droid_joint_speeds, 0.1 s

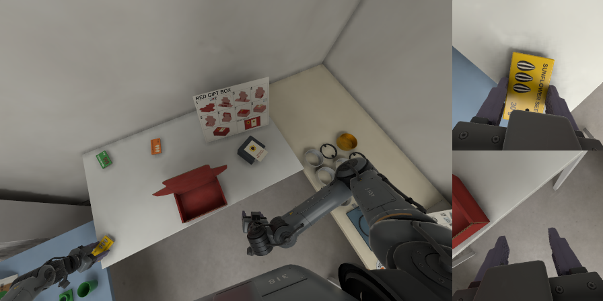R joints 37 37 -121 122 17 -89 116, 184 -128 152, 36 -13 -93, -34 -94 0, 61. L joints 17 66 -80 54 -18 22 34, 253 609 24, 17 -20 -97, -76 -65 0, 57. Torso joints 640. Base. Camera 213 -17 967, 35 -11 -93, -30 -95 0

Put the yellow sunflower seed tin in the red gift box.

[0.02, 0.03, -0.02, 0.02, 0.00, 0.00, 0.01, 0.35, -0.03, 0.59, 0.13, 0.87, -0.10, -0.25, 0.15, 0.50, -0.002, 0.000, 0.000, 0.00]
